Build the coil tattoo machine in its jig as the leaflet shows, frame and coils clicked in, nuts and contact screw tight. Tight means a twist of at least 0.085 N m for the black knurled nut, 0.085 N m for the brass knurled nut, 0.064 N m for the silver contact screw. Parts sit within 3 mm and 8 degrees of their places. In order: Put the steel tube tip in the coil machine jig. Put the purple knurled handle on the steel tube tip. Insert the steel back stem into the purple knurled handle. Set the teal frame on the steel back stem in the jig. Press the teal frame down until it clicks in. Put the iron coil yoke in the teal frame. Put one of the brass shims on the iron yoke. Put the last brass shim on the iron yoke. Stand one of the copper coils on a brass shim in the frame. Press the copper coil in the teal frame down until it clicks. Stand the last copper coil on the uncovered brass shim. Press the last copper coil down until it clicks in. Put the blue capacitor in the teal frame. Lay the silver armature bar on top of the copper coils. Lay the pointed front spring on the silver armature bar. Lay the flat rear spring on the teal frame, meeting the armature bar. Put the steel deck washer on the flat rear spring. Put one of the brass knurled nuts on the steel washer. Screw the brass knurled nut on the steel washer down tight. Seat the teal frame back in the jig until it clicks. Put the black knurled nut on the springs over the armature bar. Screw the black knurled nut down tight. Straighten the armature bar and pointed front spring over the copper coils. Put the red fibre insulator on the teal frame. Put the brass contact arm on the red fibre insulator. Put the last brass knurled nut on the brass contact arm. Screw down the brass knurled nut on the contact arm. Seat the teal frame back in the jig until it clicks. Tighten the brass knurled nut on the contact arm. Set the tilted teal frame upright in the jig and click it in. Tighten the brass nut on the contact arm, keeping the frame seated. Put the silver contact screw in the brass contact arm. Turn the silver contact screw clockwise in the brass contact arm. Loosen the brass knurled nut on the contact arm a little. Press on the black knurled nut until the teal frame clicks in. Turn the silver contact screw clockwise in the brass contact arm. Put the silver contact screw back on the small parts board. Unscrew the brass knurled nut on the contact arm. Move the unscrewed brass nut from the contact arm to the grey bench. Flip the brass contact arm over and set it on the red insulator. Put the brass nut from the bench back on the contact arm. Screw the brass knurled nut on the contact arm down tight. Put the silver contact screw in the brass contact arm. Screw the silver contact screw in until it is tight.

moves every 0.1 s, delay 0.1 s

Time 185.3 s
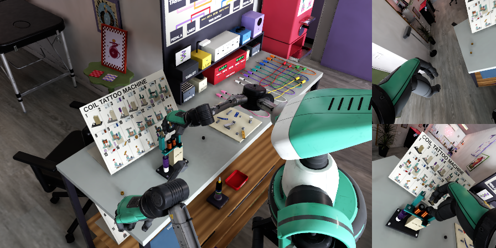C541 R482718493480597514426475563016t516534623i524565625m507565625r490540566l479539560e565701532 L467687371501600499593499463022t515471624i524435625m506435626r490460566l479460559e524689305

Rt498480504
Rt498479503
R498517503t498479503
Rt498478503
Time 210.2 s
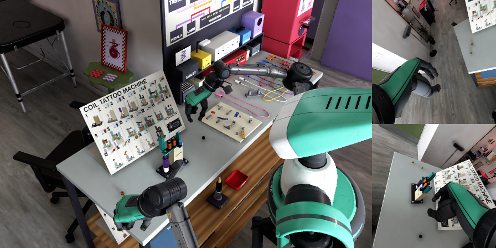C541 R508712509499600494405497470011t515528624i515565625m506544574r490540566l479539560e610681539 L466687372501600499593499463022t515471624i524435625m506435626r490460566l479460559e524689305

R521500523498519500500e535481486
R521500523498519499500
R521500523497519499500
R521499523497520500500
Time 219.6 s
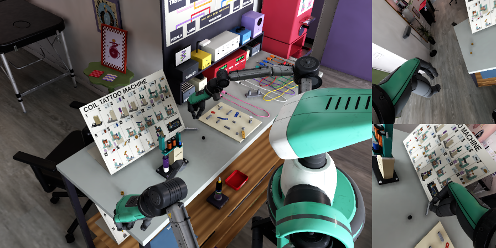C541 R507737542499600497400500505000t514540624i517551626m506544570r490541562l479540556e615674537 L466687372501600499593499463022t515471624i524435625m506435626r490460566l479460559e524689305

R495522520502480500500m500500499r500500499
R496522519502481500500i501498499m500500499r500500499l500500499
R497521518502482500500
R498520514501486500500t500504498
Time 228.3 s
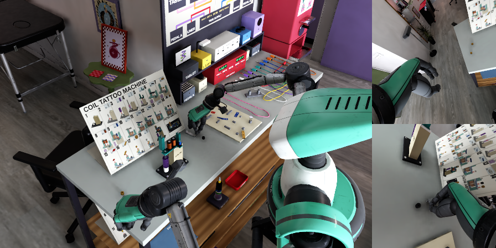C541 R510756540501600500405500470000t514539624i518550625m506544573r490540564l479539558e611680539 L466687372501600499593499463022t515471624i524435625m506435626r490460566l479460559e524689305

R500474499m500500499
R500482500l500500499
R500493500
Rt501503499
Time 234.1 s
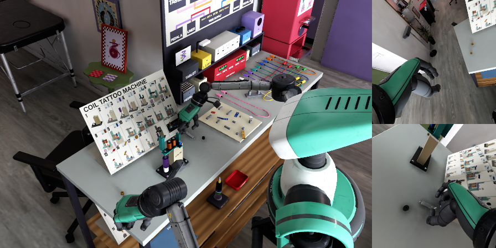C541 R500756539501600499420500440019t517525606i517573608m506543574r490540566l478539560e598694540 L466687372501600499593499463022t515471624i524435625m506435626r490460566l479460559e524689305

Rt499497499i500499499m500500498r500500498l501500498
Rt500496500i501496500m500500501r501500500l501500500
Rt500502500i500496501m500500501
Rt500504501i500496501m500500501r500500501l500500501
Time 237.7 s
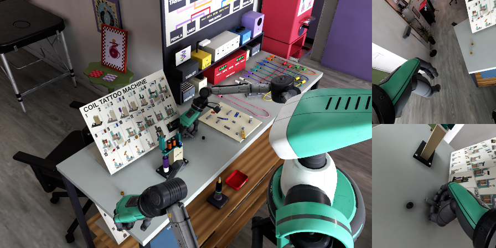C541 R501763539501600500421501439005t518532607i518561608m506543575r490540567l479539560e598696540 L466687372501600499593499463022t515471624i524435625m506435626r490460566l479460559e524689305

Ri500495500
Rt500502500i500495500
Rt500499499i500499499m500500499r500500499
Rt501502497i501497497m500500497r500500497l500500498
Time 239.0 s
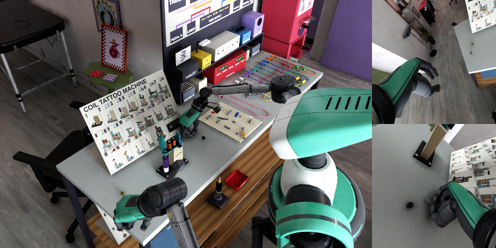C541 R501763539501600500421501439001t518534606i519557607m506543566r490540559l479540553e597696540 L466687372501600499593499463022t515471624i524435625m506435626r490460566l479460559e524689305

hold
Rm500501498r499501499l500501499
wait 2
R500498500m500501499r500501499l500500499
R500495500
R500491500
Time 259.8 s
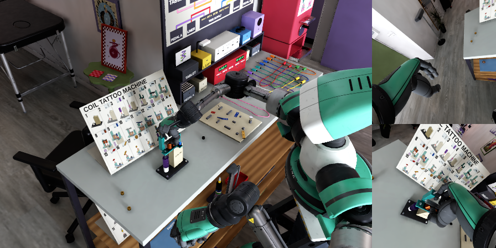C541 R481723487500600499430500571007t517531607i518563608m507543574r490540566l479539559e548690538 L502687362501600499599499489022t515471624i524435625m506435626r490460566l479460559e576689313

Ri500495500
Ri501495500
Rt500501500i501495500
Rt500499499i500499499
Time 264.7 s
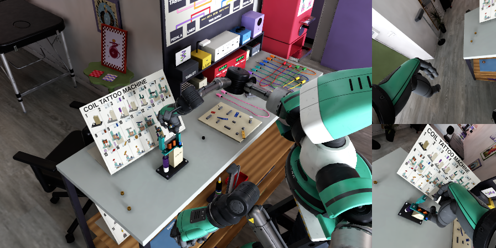C541 R481709488500600500426500567007t517531606i518563608m507543574r490540566l479539559e548684538 L502687362501600499599499489022t515471624i524435625m506435626r490460566l479460559e576689313

R508501515500503500500e512492512
R514507527500507500500e519496518
R519516536500510500500e526505524
R523523543500511500500e532507526
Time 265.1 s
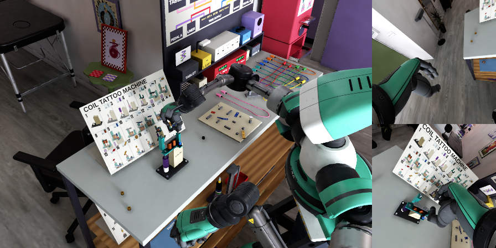C541 R485711495500600500431500572010t517529606i517565608m507543574r490540566l479539559e555683545 L502687362501600500599499489022t515471624i524435625m506435626r490460566l479460559e576689313

R524524545500511500500
R523523546500512500500
R524525545500512499500
R523524545500512499500
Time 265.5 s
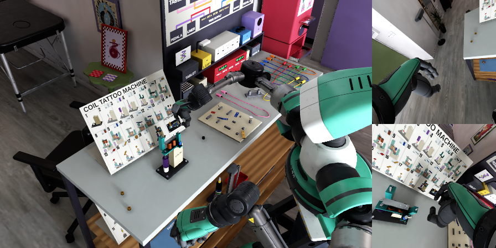C541 R494721513499600499443500582010t517529606i517565608m507543574r490540566l479539559e570686555 L502687362501600499599499489022t515471624i524435625m506435626r490460566l479460559e576689313

R523523545501512499500
R523524545501512500500
R524524545500512500500
R524524546500511500500
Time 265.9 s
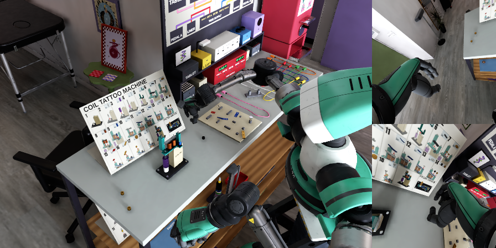C541 R504731531500600500457500590010t517529606i517565608m507543574r490540566l479539559e586687560 L502687362501600499599499489022t515471624i524435625m506435626r490460566l479460559e576689313

R524523546500511500500
R524524545500512500500
R523524545500512500500
R523524545501512500500
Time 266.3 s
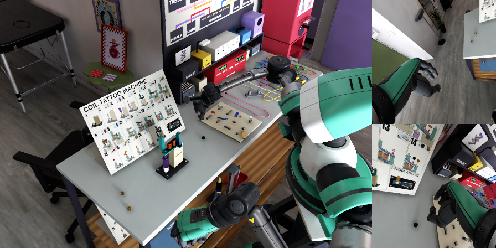C541 R512739548500600499470501596010t517529606i517565608m507543574r490540566l479539559e597685562 L502687362501600499599499489022t515471624i524435625m506435626r490460566l479460559e576689313

R523523544501512499500e523498500
R521520540500511500500
R517517533500509500500
R511510520
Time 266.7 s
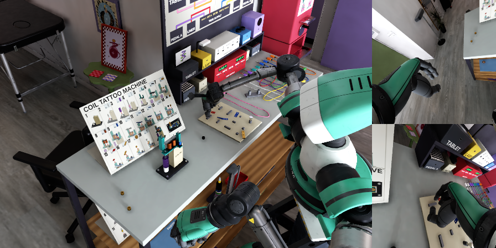C541 R521749565500600500486500599010t517529606i517565608m507543574r490540566l479539559e607684562 L502688362501600499599499489022t515471624i524435625m506435626r490460566l479460559e576689313

hold
hold
hold
hold
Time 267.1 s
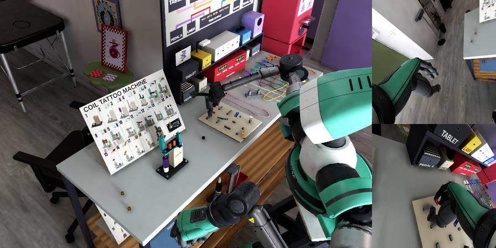C541 R524752570500600500490500600010t517529606i517565608m507543574r490540566l479539559e609683562 L502687362501600499599499489022t515471624i524435625m506435626r490460566l479460559e576689313

R500500500
B502503495
B508510482
B518521464
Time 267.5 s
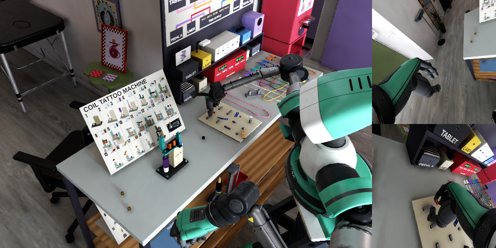C541 R525752571500600500491500600010t517529606i517565608m507543574r490540566l479539559e609683561 L501687363501600499599499488022t515471624i524435625m506435626r490460566l479460559e575689313

B526530447
B531536437
B532537435
B530534440
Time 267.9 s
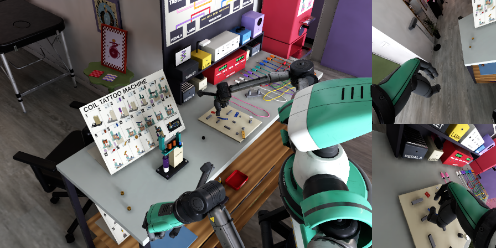C541 R536751569500600500506500600010t517529606i517565608m507543574r490540566l479539559e617683550 L482688367501600499597499474022t515471624i524435625m506435626r490460566l479460559e551689308

B523527452
B514517470
hold
hold
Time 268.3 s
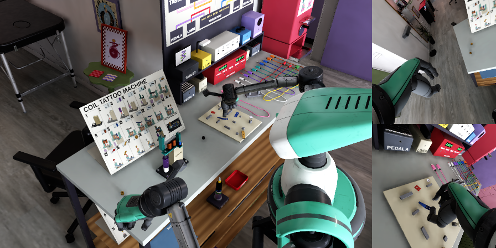C541 R544751567501600500518500598010t517529606i517565608m507543574r490540566l479539559e624683536 L466688373501600499593498463022t515471624i524435625m506435626r490460566l479460559e525689306

R503500502
hold
hold
hold
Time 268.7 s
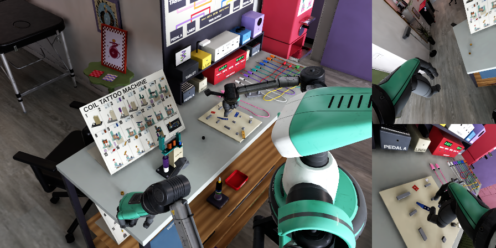C541 R545752568500600500518500598010t517529606i517565608m507543574r490540566l479539559e624683536 L468687374501600499593499463022t515471624i524435625m506435626r490460566l479460559e525689306

hold
hold
R498504498
R495508496
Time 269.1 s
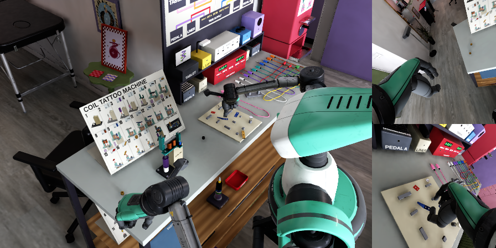C541 R545752568500600500517500598010t517529606i517565608m507543574r490540566l479539559e624683536 L468687373501600499593499463022t515471624i524435625m506435626r490460566l479460559e525689306

R495507496
hold
hold
hold
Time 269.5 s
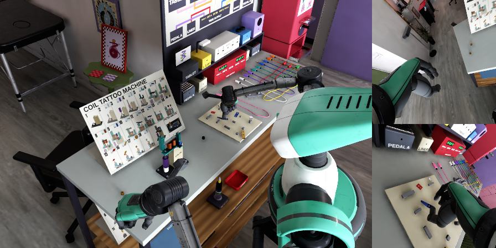C541 R543754566500600500517500598010t517529606i517565608m507543574r490540566l479539559e622684537 L467688373501600499593499463022t515471624i524435625m506435626r490460566l479460559e525689306

R501508500
R500516500500501499500
R500519500
R500515500
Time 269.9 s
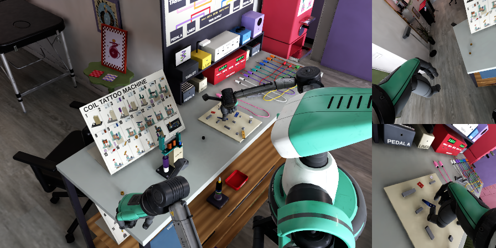C541 R544758566501600500518500598010t517529606i517565608m507543574r490540566l479539559e621684537 L468687373501600499593499463022t515471624i524435625m506435626r490460566l479460559e525689306

R501509500
hold
hold
R500501500
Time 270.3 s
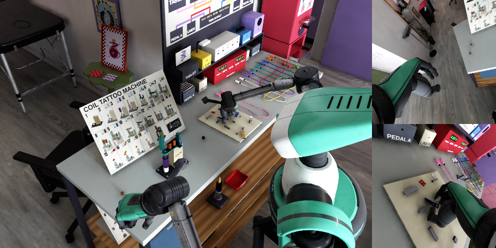C541 R544761566501600500518500598010t517529606i518564608m507543574r490540566l479539559e620685538 L468687373501600499593499463022t515471624i524435625m506435626r490460566l479460559e525689306

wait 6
R500500500i500501501
Rt500505500i500496501
hold
Ri500495500
Rt500502500i501495500
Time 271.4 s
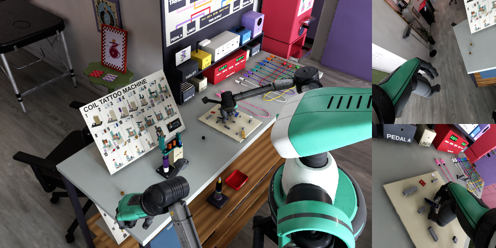C541 R544761567501600500518500598004t517533607i518561608m507543574r490540566l479539559e620685538 L467687373501600499593499463022t515471624i524435625m506435626r490460566l479460559e525689306

Ri501495500
Rt500502500i500495500
Rt500500499i499500500
R500501500t500501498i500499499r500500499
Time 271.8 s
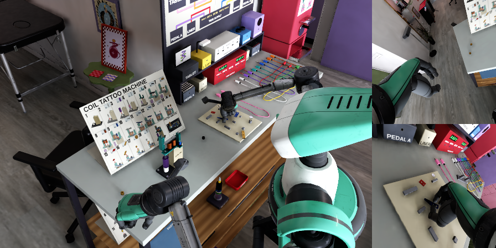C541 R544761567501600500518500598001t517534607i518556608m507543574r490540566l479539559e620685538 L467687373501600499593499463022t515471624i524435625m506435626r490460566l479460559e525689306

Rt501503498i501497498m500500497r500500497l500500497
Rl501500497
Rm500500497r500500497
Rt500504498i500497499m500500497r500500497l501501498
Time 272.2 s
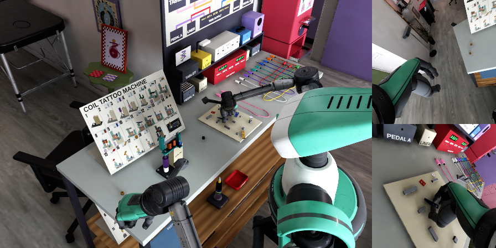C541 R544761566501600500518500598001t518534606i519556607m507543571r490540563l479539557e620685538 L468687373501600499593499463022t515471624i524435625m506435626r490460566l479460559e525689306

Ri500496499m500500497l500500498
Rm500500497r500500497l500500498
Rt501504498m500500497r500500497l500500498
R500501500
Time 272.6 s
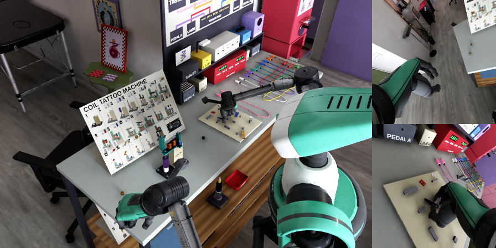C541 R544761567501600500518500598001t517534606i519556607m507544567r490540560l479540554e620685538 L467687373501600499593499463022t515471624i524435625m506435626r490460566l479460559e525689306

Rm500501498r499501498l500501499
hold
R500498500
R500495500
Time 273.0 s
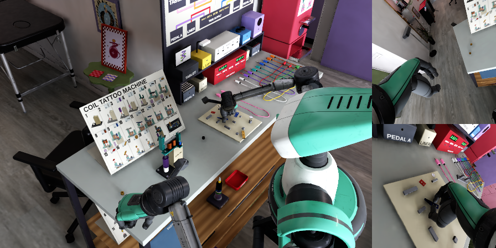C541 R544761566501600500518500598001t517534606i519556608m507545565r490541558l478541553e620685538 L467687373501600499593499463022t515471624i524435625m506435626r490460566l479460559e525689306

R500491500m500500499r500501499l500501499
R500489500t500502499i500498499
R500486500t500499502i500500502m499499510r500499508l501498507
R500490500t499502502i500498501
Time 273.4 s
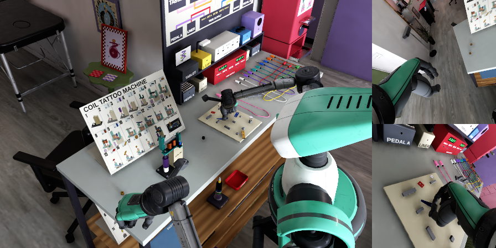C541 R544757567501600500518500598000t518538604i519552606m507544565r490542558l478541552e621684538 L467687373501600499593499463022t515471624i524435625m506435626r490460566l479460559e525689306

R500495500t499503502
Rt500504501
R500498500t500497500i499506500
R499494500t500491500i498512500
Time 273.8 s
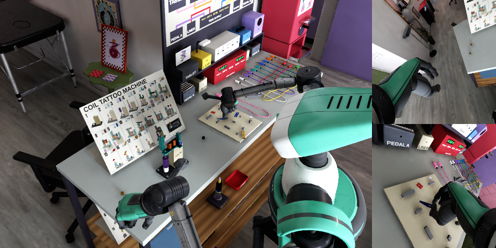C541 R544755567501600500518500598000t517540607i519552608m506543574r490540566l479539560e621684537 L467687373501600499593499463022t515471624i524435625m506435626r490460566l479460559e525689306

R499490499t500489501
R499492499500500501500i499507500
R500497500t500497500
hold
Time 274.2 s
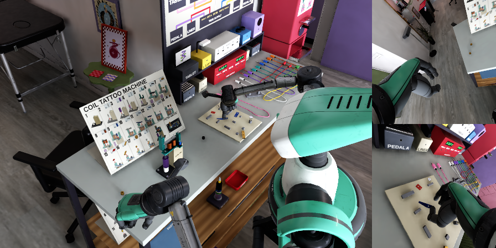C541 R543753566500600500518500598009t517529608i518564608m506544575r490540566l479539560e622684537 L467687373501600499593499463022t515471624i524435625m506435626r490460566l479460559e525689306

Rt500500499
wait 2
R499501499500497500500
R498501499500493499500
R497502500500491499500
